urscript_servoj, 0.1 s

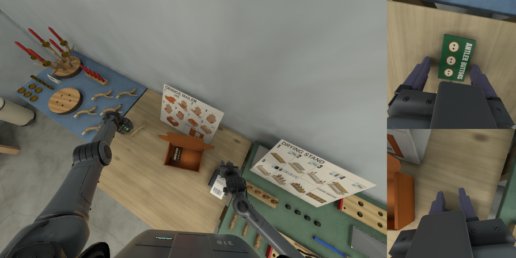R joints -24 31 -39 120 34 -55 17, 314 -186 119, 54 -1 -84, -1 -100 0, 30. L joints 43 21 11 11 -4 -51 42, 546 527 18, 7 12 -99, 88 -48 0, 81. Torso joints 594. Base. Camera 216 3 921, 36 2 -93, 6 -100 0
servoj([-0.4270, 0.5376, -0.6879, 2.0897, 0.5945, -0.9517, 0.2968]) # right
rq_move(174) # right
servoj([0.7443, 0.3623, 0.1909, 0.1935, -0.0632, -0.8899, 0.7360]) # left
rq_move(34) # left
set_torso([0.594])
set_base([0.000, 0.000, 0.0000])

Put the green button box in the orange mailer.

servoj([-0.4272, 0.5376, -0.6879, 2.0906, 0.5953, -0.9519, 0.2964]) # right
servoj([0.7567, 0.3581, 0.2144, 0.1777, -0.0262, -0.8864, 0.6897]) # left
rq_move(43) # left
